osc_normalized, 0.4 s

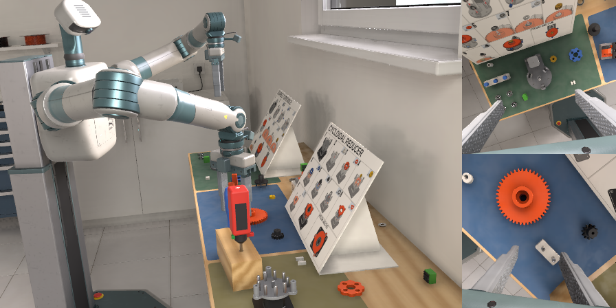R 582 -310 74, 0 1 -100, 77 -64 0, 73. L 484 319 312, 0 0 -100, 1 -100 0, 128. Base. Camera 716 -1596 606, -10 96 -28, 99 9 -6

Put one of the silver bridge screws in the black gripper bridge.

[0.070, -0.179, -0.155, 0.000, 0.004, -0.130, -0.15, 0.000, -0.002, 0.001, 0.000, 0.000, 0.000, -1.00, 0.000, 0.000, 0.000]
